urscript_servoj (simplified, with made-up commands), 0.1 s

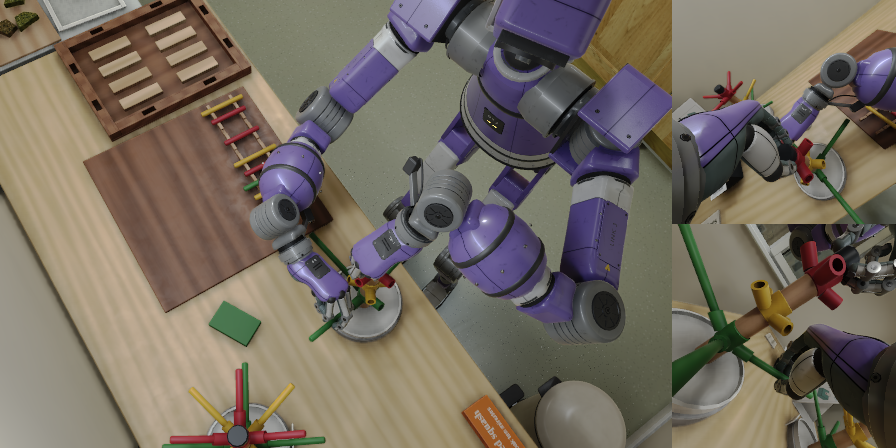R joints 64 14 -33 80 86 -65 -78, 553 61 108, 32 50 -81, -20 87 46, 13, tips 14 33 124, 23 61 125, 7 61 125, -10 43 56. L joints 106 36 -62 115 71 -99 57, 465 61 261, -16 1 -99, -95 27 16, 23, tips 15 -24 124, 23 -61 125, 6 -63 125, -10 -43 55. Torso joints 458. Base. Camera 817 237 1266, -32 -25 -92, -72 69 6
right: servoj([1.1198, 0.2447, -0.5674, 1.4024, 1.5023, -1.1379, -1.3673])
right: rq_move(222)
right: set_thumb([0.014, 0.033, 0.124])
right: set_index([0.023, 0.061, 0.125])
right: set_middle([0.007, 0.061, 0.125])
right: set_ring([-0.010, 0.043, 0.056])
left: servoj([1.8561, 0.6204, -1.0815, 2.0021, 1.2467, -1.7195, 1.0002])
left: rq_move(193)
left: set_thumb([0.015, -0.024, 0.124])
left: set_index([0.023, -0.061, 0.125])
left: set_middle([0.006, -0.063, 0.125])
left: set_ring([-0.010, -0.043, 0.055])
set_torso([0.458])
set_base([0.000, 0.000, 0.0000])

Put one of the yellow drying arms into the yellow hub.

right: servoj([1.1297, 0.2770, -0.5533, 1.4455, 1.5168, -1.1699, -1.3147])
right: rq_move(219)
right: set_thumb([0.015, 0.032, 0.124])
right: set_ring([-0.010, 0.042, 0.061])
left: servoj([1.8505, 0.6200, -1.0875, 1.9939, 1.2451, -1.7186, 0.9951])
left: rq_move(232)
left: set_thumb([0.017, -0.053, 0.114])
left: set_index([0.022, -0.053, 0.122])
left: set_middle([0.006, -0.052, 0.121])
set_base([0.000, 0.000, -0.0001])
